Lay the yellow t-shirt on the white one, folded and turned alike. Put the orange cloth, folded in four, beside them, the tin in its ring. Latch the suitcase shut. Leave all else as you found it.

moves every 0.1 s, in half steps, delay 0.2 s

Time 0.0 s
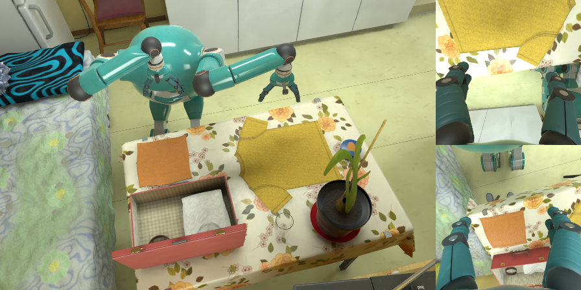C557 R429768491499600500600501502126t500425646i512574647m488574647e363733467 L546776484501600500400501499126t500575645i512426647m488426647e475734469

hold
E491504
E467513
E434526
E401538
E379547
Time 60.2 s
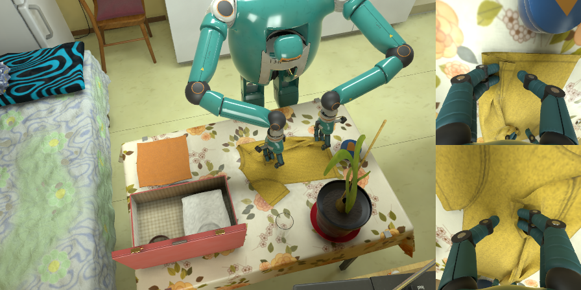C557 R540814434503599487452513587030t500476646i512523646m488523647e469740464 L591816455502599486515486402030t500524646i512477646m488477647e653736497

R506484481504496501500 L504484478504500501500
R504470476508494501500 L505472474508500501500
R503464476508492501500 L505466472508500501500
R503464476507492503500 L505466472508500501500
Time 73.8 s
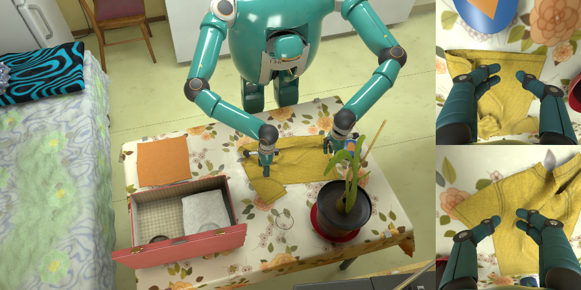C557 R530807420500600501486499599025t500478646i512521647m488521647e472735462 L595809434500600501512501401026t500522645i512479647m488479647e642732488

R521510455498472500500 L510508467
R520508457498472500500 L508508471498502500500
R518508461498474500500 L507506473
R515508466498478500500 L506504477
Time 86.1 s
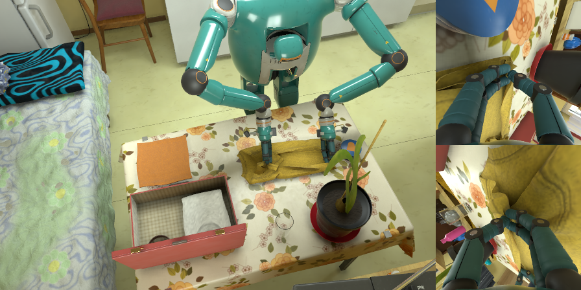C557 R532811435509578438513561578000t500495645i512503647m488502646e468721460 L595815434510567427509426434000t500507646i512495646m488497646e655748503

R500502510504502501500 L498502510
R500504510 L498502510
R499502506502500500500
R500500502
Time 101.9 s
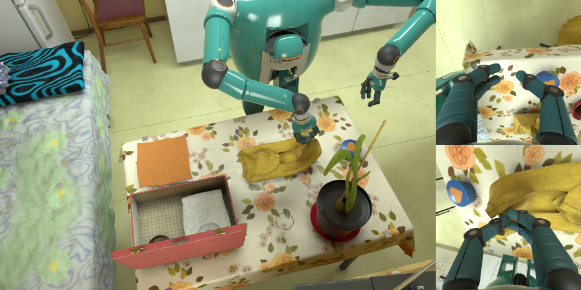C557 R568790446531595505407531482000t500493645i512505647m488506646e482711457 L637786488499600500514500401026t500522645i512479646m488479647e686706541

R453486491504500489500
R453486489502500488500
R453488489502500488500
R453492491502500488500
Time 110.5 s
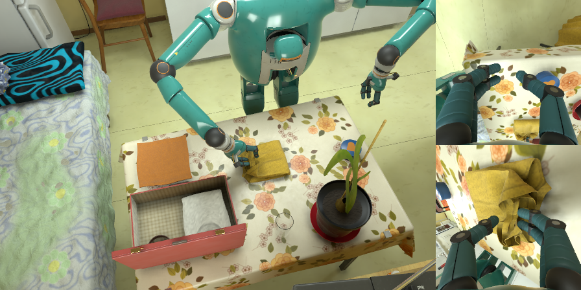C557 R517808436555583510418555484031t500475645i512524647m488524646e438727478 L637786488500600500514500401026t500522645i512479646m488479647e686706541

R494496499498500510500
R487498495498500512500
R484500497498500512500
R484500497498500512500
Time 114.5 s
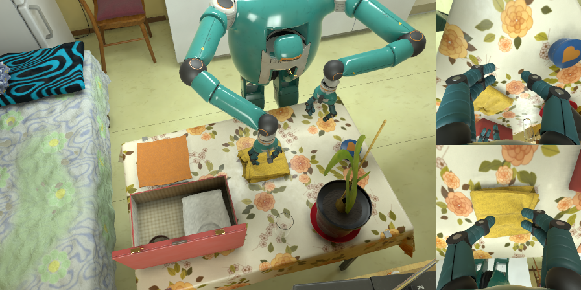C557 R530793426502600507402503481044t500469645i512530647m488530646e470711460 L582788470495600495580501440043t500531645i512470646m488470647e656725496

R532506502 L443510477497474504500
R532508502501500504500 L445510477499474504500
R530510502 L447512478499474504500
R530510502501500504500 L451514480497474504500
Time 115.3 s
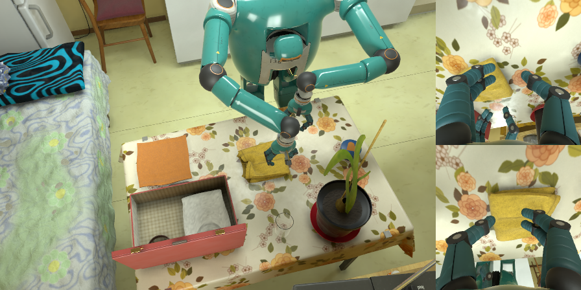C557 R544797427495600508402497481044t500469645i512530647m488530646e485715457 L558794461493599491597504476043t500531645i512470646m488470647e635733486

R520516504501498504500 L467522483497476504500
R518516503 L468522486499476504500
R513518505502500502500 L472524487500474502500
R511520504501500504500 L476526487498474502500
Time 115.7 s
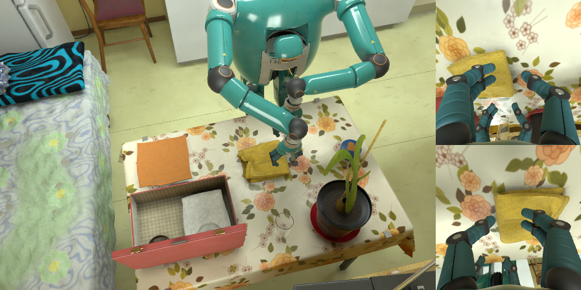C557 R548800427493599509402495480044t500469645i512530647m488530646e492718457 L550799457493599489600507496043t500531645i512470646m488470647e626736484

R509522506501500504500 L480528490497474504500
R505522505501500504500 L485528493499476504500
R502512502 L493518497500486502500
R500504500
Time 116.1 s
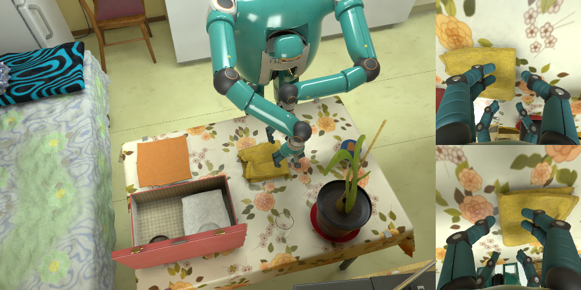C557 R550806429489599511402491480044t500469645i512530647m488530646e496721457 L545805455494599487598508517043t500531645i512470646m488470647e621740484

hold
hold
R500514498 L500516498
R498528498 L499530496
R498534498 L499536496
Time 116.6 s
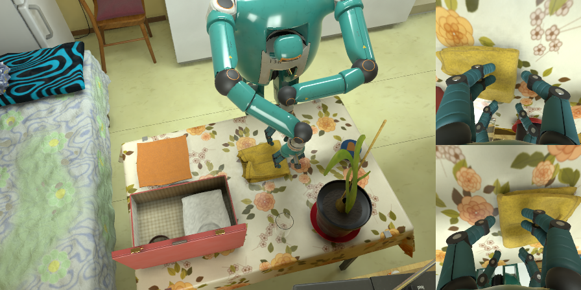C557 R550806428489599510402491480044t500469645i512530647m488530646e497722457 L545806455494599486598509517043t500531645i512470646m488470647e620742485

R498530498 L499534496
R498522498 L498526498
R500514500 L498514500
R500512500 L500510500
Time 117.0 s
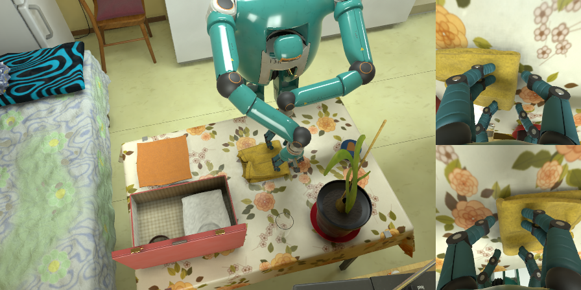C557 R550813428489599511402492480044t500469645i512530647m488530646e498726458 L545814454494599487598508517043t500531645i512470646m488470647e619745486

R500512500 L502512500
R500510500 L502512500
R500508500 L500510500
R500506500
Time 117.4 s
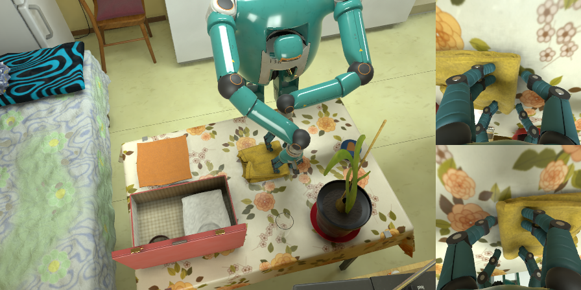C557 R550815428489599511402491480044t500469645i512530647m488530646e499727458 L545816454494599487598509517043t500531645i512470646m488470647e619746486

L500504500
Li500499501
hold
hold
R498504500 L500504500
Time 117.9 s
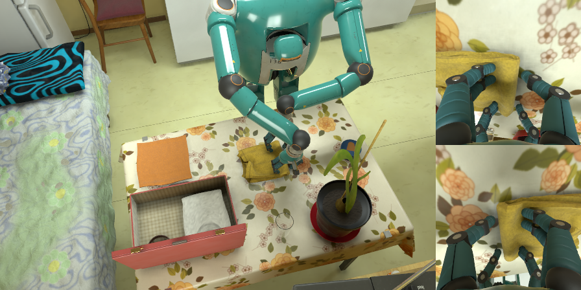C557 R550816428489599510402491480044t500469645i512530646m488530646e499728458 L545817454493599487598509517043t500531645i512471646m488470647e618747487

L500506500m500499500
R500504500 Li500498501
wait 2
Rt500501500 Li500499501m500500501
R498502500t500505500i500495500m500496500 Lt500495500i500504500m500505500
R496502499 L496504499i500505500
R494504497t500505500m500496500 Lm500506500
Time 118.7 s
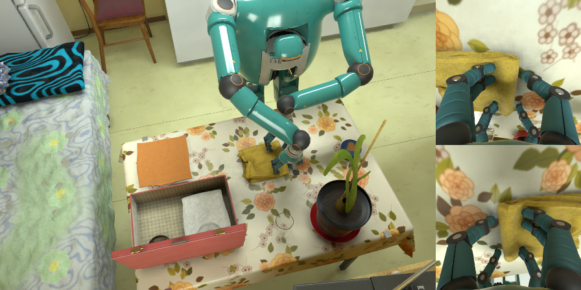C557 R550816428489599510402491480043t500469645i512530646m488530646e499728458 L545817454493599486598509517043t500531645i512471646m488470647e619747487

R494504499t500505500i500495500m500496500 L496506499t500495500i500504500m500505500
R494502499t500505500m500496500 L496506499i500504500m500505500
R494504499t500505500i500496500m500496500 L496506499t500496500i500504501m500505500
R496504499t500505500i500496500m500496500 L496504499t500495500m500505500
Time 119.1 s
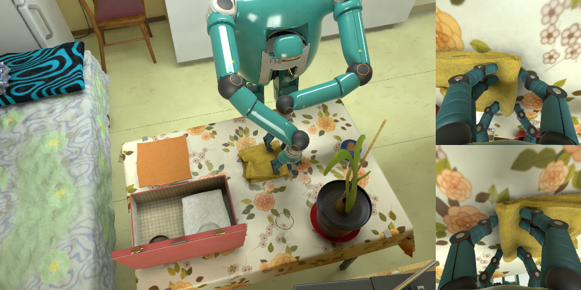C557 R549816428489599510402491480032t500476645i512525646m488525646e498728458 L543817454493599486598509517032t500525645i512476646m488476647e617747486

R496504499t500505500i500496500m500496500 L496504499i500503501m500505500
R494504499t500505500i500496500 L498506498t500495500i500504501m500506500
R494504499t500505500i500496501m500496501 L498506498t500495500i500504501m500506500
R494504499t500505500i500496501 L496506499t500495500i500504501m500506500
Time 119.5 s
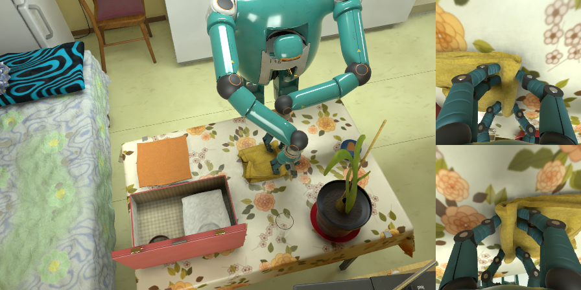C557 R548816427489599510402491480023t500481645i512522646m488521646e497728458 L542817454493599486598509517023t500520645i512479646m488481647e616747486

R494504499t500505500i500496501m500496501 L496506499t500495500i500504501m500506500
R494506499t500506500i500495500m500495500 L498508498t500495500i500504500m500506499
R494506499t500506500i500494500m500494500 L498508498t500494500i500505500m500507499
R494506499t500507500i500494500m500494500 L496508499t500494499m500507499
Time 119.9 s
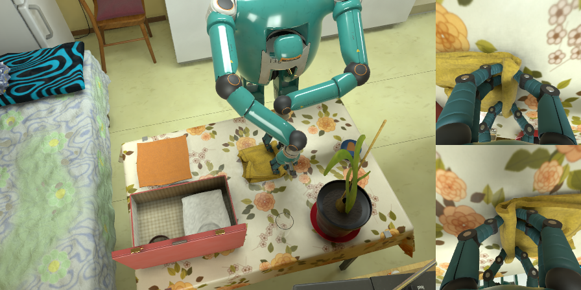C557 R547816427489599510402491480016t500485646i512518647m488517647e496727458 L541817454493599486598509517013t500515646i512484646m488486647e615747486

R494508499t500507500i500494500m500494500 Lt500498499i500504500
R494508499t500502499i500494499m500494499 L498508500i500499500m500507499
Ri500498499m500493499 Lm500507499
Rm500493499 Lt500498499m500507499
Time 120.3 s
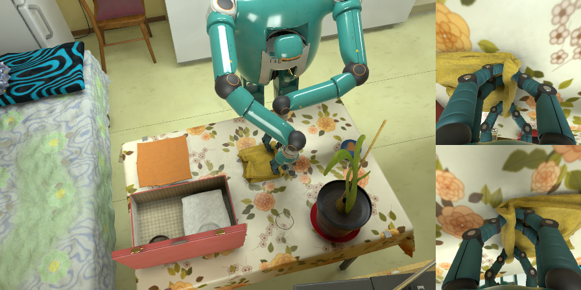C557 R546816427489599510402491480007t500489647i512514647m488513648e496727458 L540817453493599486598509517009t500514646i512486646m488489647e614747486

R498508500500500500500m500493499 Lt500488495i500507498m500510495
Rt500509497i500495499m500494498 Lt500477489i500515495m500518491
Rt500520491i500486495m500486493 Lt500469482i500522490m500524486
Rt500529483i500478490m500478488 Li500520491m500523487
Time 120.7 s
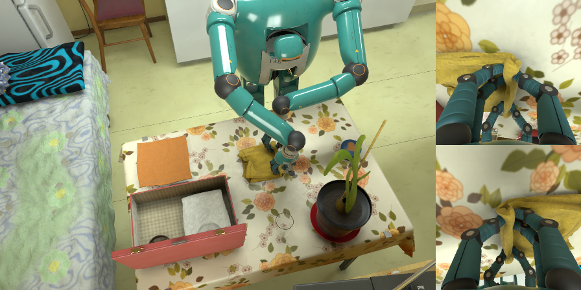C557 R546816427489599510402491480007t500488646i512514646m488510648e496727458 L540817453493599486598509517005t500513645i512488645m488492647e614747486

Rt500531481i500477489m500476487
Rt500530481
Rm500477488
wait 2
R498504500 L502504500
R498498500 L500500500
R498492500 L500494500
R496488499 L498486500
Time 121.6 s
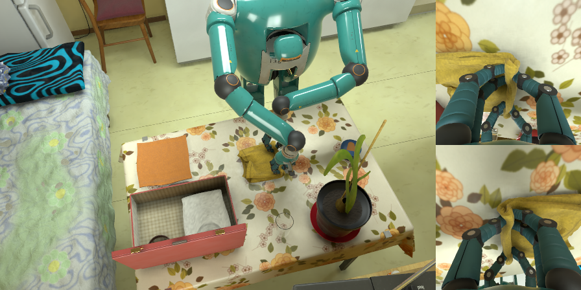C557 R546816427489599510402491480003t500490646i512511646m488509646e495727458 L540817453494599486598509517004t500512645i512490645m488493646e614747486

R496480497500500498500 L498480500500498498500
R496474499 L496476501
R496470499 L494470501500500498500
R496466499500500498500 L494464501
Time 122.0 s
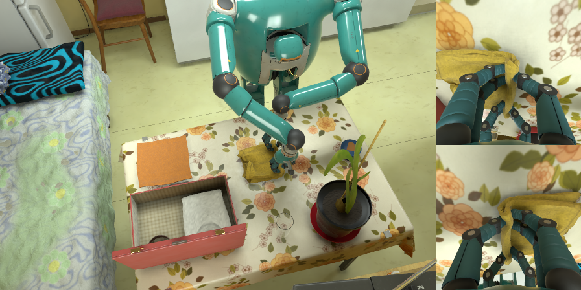C557 R545812427490599510402492480002t500490646i512510645m488509646e493724457 L540813453495599486598508518004t500512645i512490645m488493646e614745485

R496460499e484468497 L494458501500500498500
R494454499502500498500e484466497 L494454499
R494452499503500496500e482470499 L494452499502500498500
R494450499 L494448499503500496500
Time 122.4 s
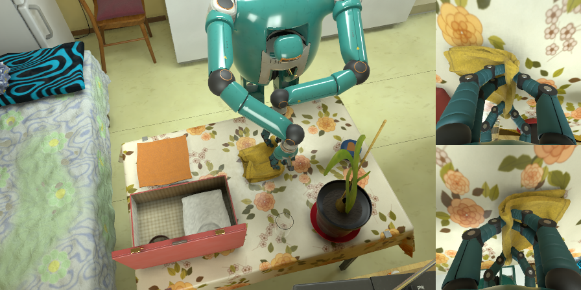C557 R544804427491599510402493480002t500490646i512510645m488509646e490718457 L539804453496599486598507517004t500512645i512490644m488493646e613740483

R492446499500500498500 L492446500
R492446499500500498500 L492446500500500498500
R494446499503500496500 L494446499501500496500e489462492
R494446499 L494446499e487460491
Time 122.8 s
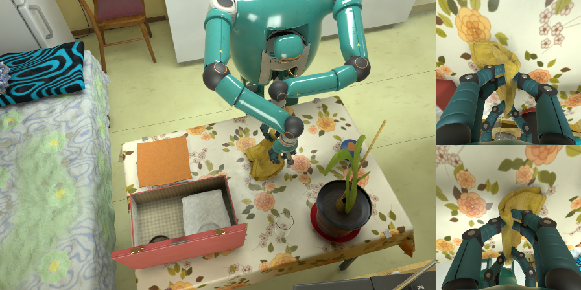C557 R542792426493599510402495480002t500490646i512510645m488509646e485711457 L538793453498599487598505517004t500512645i512490644m488493646e611733481

R492446499500500498500 L492446499500498498500
R492446499500500498500 L492446500501498496500
R494446499501500496500 L492446500
R494448499 L492448499502500498500
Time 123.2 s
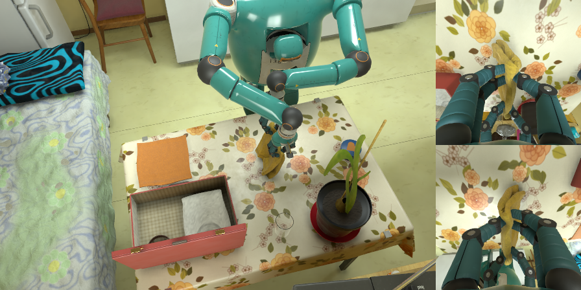C557 R541779426495599511402497480002t500490646i512510645m488509646e482704458 L536780452500599487598502518004t500512645i512490644m488493646e608725479

R494454499502500498500 L494452499502500498500
R494458499 L496458499500500498500
R496472499 L496472499
hold
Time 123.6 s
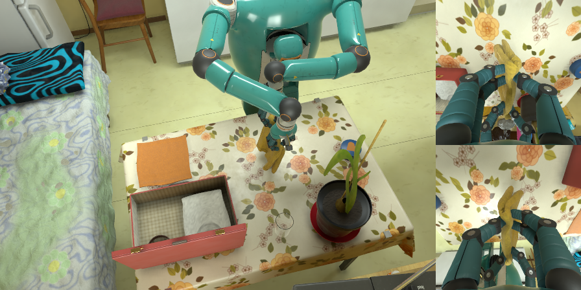C557 R540768426497599512402499480002t500490646i512510645m488509646e479699459 L535769452502599488598501518004t500512645i512490644m488493646e606719479

hold
R500500500
R500500500500502498500
L500500502
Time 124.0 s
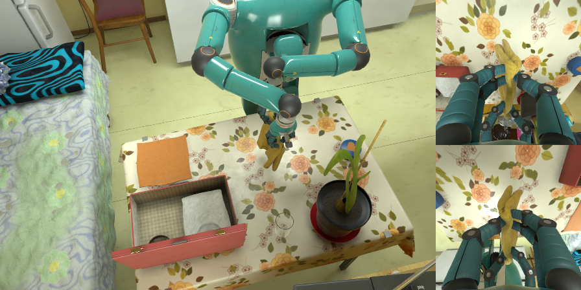C557 R539766426497599512402499480002t500490646i512510645m488509646e479698459 L534766452502599488598500518004t500512645i512490644m488493646e605718479

R500500500500500500500
R500500500
hold
hold
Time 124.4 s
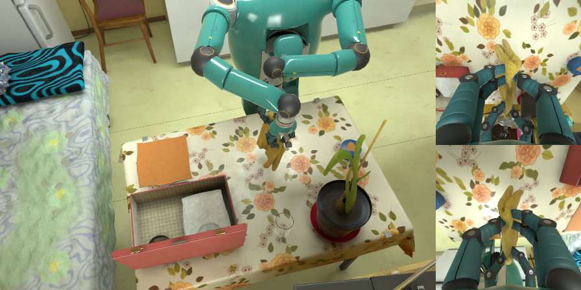C557 R539766426498599512402500480002t500490646i512510645m488509646e479698459 L534766452502599488598500518004t500512645i512490644m488493646e605718479

hold
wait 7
R502498498498506500500 L508498501498506498500
R504494499496514499500 L516498501496514497500
R504490499496518499500 L522496502496518499500
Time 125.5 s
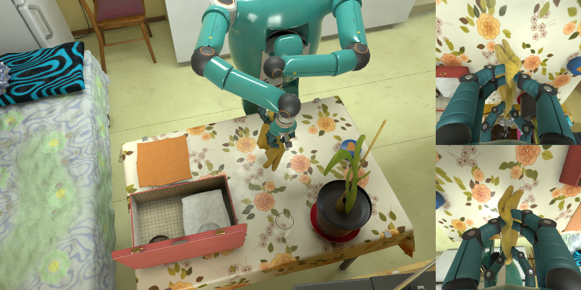C557 R539766426498599512402500481002t500490646i512510645m488509646e479698459 L535766452502599488599500517004t500512645i512490644m488493646e606718479

R506490499494518497500 L524496503496518499500
R506490501494520497500 L524494501494520497500
R506490501494522497500 L526494501494522497500
R506488501494524497500 L531494500494524497500
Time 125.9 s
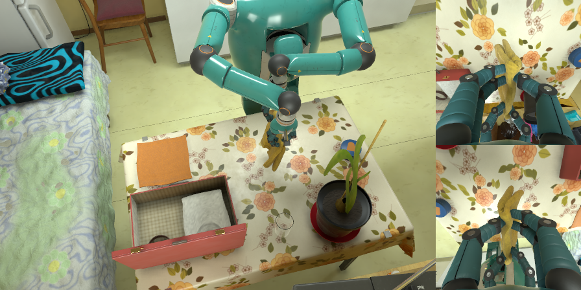C557 R541764426500600508400501494002t500490646i512510645m488509646e477696459 L539766452501599484600499504004t500512645i512490644m488493646e612717479

R506488501494526497500 L531494500493524497500m500522488
R507488503493526497500 L533494500493526495500
R507488503493528495500 L533494500495528495500
R507486503493528495500 L535494498493528495500
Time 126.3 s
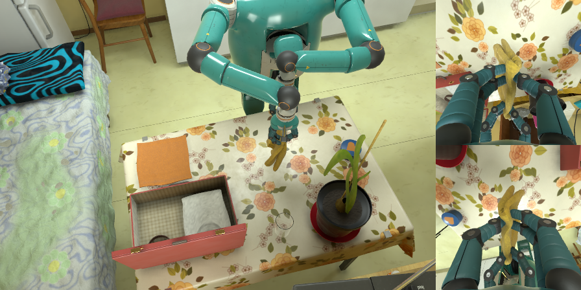C557 R542761426503600503401503513002t500490646i512510645m488509646e475694460 L546764452500598479599497485003t500512645i512490644m488493646e620716479

R507486505493530495500 L535492497493528495500
R509486506493530495500e491480506 L536490495493530493500
R509486506493530493500e493480507 L536490495493530493500
R509488508493530493500 L538490495493530493500
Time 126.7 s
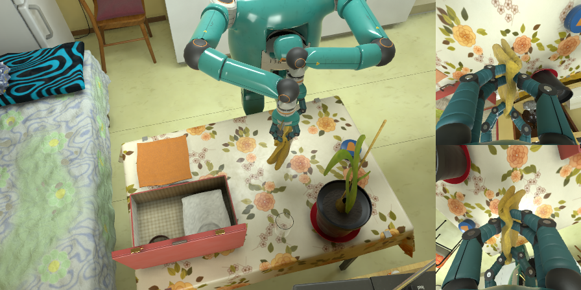C557 R544758427507600496406508534002t500490646i512510645m488509646e473691461 L554762451498596474593492464003t500512645i512490644m488493646e629715481

R511486508491530492500 L538490495494532491500
R510488510494532491500 L536492493494532491500
R510488510494532491500 L536490493492530490500
R510490510494530491500 L534488492492530490500
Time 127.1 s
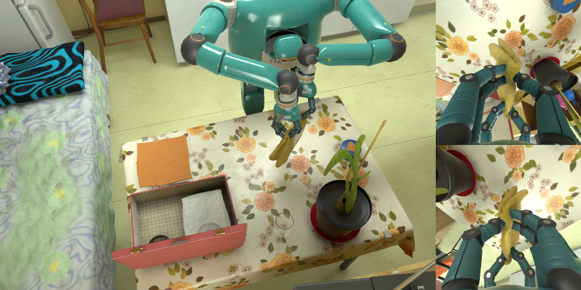C557 R546755429511599488417516554001t500490646i512509645m488509646e471688463 L562760450497595469581484443003t500512645i512490644m488493646e637713484

R512490510492530490500 L534488492494530491500
R512490510492530488500 L532488490494528489500
R512492512494528489500 L530488490494528489500
R512492512496528491500 L529486489494528489500
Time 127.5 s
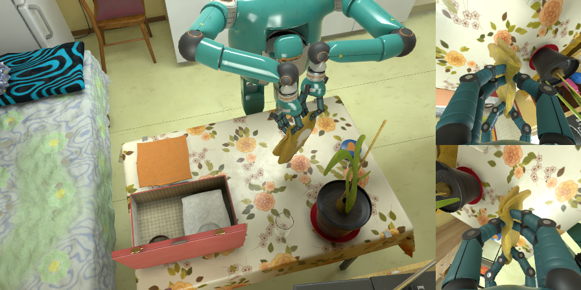C557 R549753431515597480434525571001t500490646i512509645m488509646e470685464 L569758448496593464564475428003t500512645i512490644m488493646e645710487

R514492511494526491500 L528486491494526489500
R514494511494526489500 L528486491494524489500
R512494512496524489500e506488503 L526488491494524489500
R512494512496522489500e506486503 L522488490496524489500
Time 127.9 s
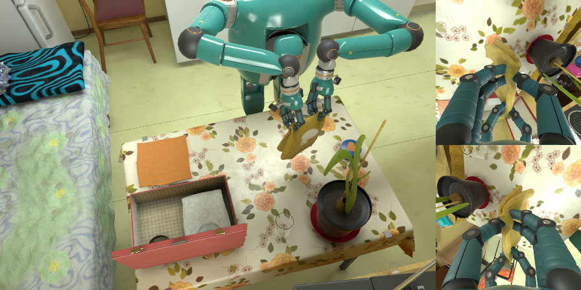C557 R552751433517594472452533581001t500490645i512509645m488509646e470683464 L576755445496592461546467417003t500512645i512490644m488493646e650707491

R512494510496522489500 L522488492496522491500
R512496510496520491500 L520488492496518491500
R513496509496518491500 L518488491496516491500
R511498508498516491500 L514492492498516491500
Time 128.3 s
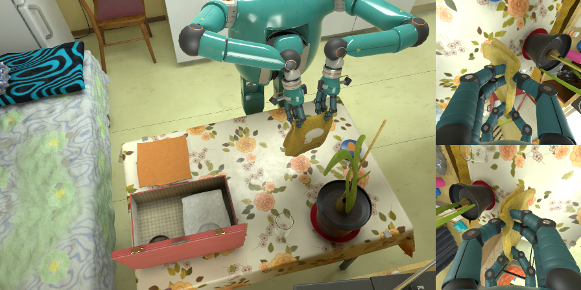C557 R555750436519592466470539587001t500490645i512509645m488509646e472681465 L581752443495591458528461412003t500512645i512490644m488493646e654705493

R509498508497512493500 L511494494497514493500
R506498503498508498500 L509496498
L504498501498502498500
hold
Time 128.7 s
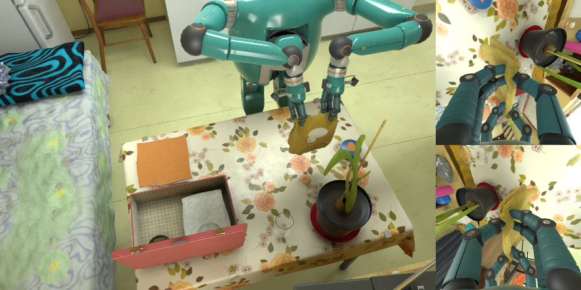C557 R557750437520590461482542589001t500491645i512509645m488509646e473681465 L584750442496590457516458411003t500512645i512490644m488493646e656704495

hold
hold
hold
hold
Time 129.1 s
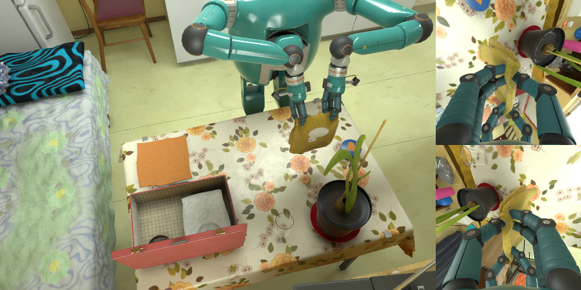C557 R557750437519590461482542589001t500491645i512509645m488509646e473681465 L584750442496590457516458411003t500512645i512490644m488493646e656704494

B500497500
B501492500
B501487500
B501482500
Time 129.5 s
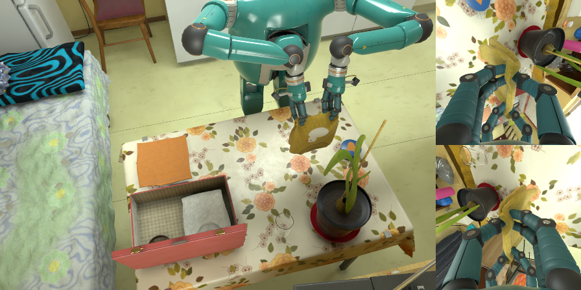C557 R557749437519590461482542589001t500491645i512509645m488509646e472681464 L583750442496590456516458411003t500512645i512490644m488493646e654704494

B502478500
B502475500
R498500500 B502472501
B503469501
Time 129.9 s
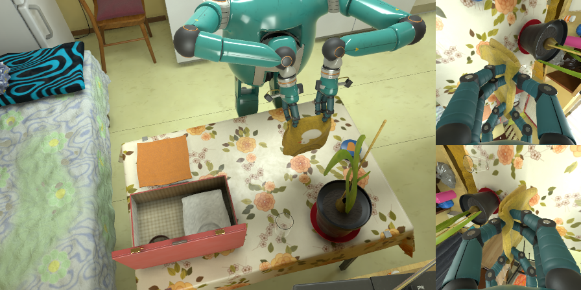C557 R548749435519590461482542589001t500491645i512509645m488509646e463681462 L575750439496590456516458411003t500512645i512490644m488493646e645704492

B503466500
B503465500
B503464500
B503464501
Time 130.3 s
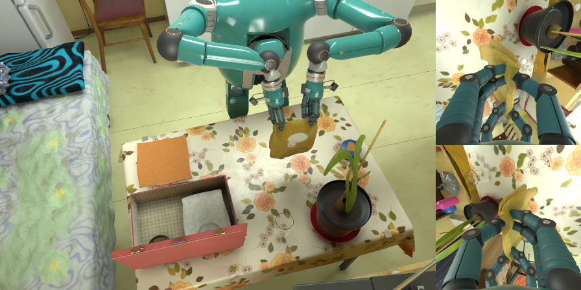C557 R535750431519590462482542589001t500491645i512509645m488509646e449681458 L561750436496590457516458411003t500512645i512490644m488493646e631704488

B503464501
B503465500
B503467500
B502469500
